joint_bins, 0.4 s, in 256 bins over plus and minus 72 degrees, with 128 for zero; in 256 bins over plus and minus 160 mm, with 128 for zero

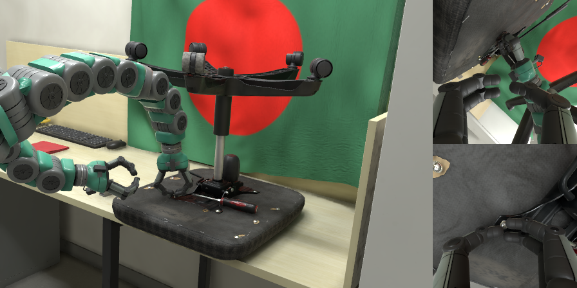R joints 0 21 5 11 -8 22 54, 808 -326 75, 12 -7 -99, 48 -87 12, 1, tips 0 -11 129, 12 9 131, -12 5 129. L joints -30 16 -12 30 5 -24 -114, 682 -267 157, 75 -65 -13, 57 53 63, 12, tips 0 15 129, 12 -14 130, -12 -14 130. Camera -406 -931 591, 90 36 -25, 39 -92 7

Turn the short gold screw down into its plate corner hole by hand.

121 128 133 128 123 128 215 1 128 128 128 128 128 128 128 128 128 128 128 128 128 128 128 128 25 128 128 128 128 128 128 128 128 128
